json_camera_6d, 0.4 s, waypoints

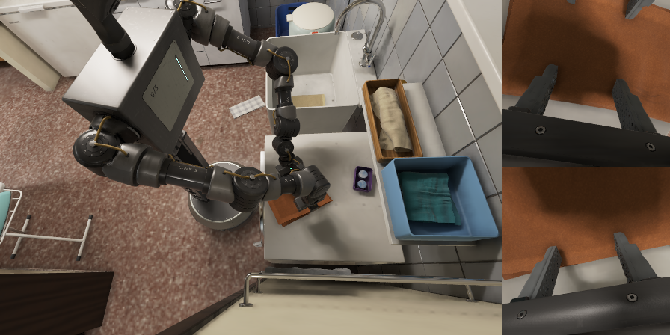R 239 162 1003, 12 38 92, 90 -43 6, 62. L 197 76 1042, 34 79 51, -90 43 -6, 64. Base. Camera 1042, -12 -39 -91
{"right": {"position": [0.239, 0.162, 1.003], "rotation": [-0.412, -0.819, 0.399, 0.903, -0.426, 0.058], "gripper": 0.062}, "left": {"position": [0.197, 0.076, 1.042], "rotation": [0.270, 0.440, -0.856, -0.901, 0.430, -0.063], "gripper": 0.064}, "base": [0.000, 0.000, 0.000]}

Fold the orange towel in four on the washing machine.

{"right": {"position": [0.242, 0.168, 1.017], "rotation": [-0.414, -0.816, 0.403, 0.902, -0.426, 0.065], "gripper": 0.063}, "left": {"position": [0.199, 0.083, 1.057], "rotation": [0.270, 0.440, -0.856, -0.900, 0.430, -0.063], "gripper": 0.064}, "base": [0.000, 0.000, 0.000]}
